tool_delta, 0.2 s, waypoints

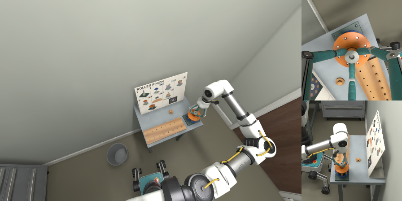R 343 807 372, 0 100 0, -56 0 -83, 25, tips 0 -19 199, 17 9 199, -17 10 199. Base. Camera 1724, -1 86 52, 100 1 0

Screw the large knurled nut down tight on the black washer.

R499500499500500574485t500511497i482492494m515489494 B500500500
